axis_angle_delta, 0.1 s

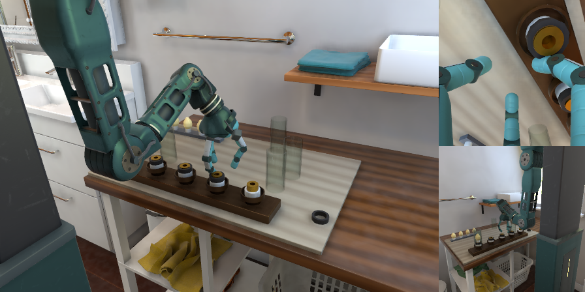R 399 -44 85, 0 0 -100, -52 86 0, 55, tips 0 -35 152, 31 18 152, -31 18 153. Base. Camera -257 -492 528, 74 51 -44, 55 -84 -4

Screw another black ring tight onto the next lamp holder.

position: 1.1 -1.3 0.7; rotation: -0.24 -0.01 0.97 0.8; gripper: 4.8; thumb: 0.0 0.3 0.0; index: -0.3 -0.2 0.0; middle: 0.5 -0.3 -0.1
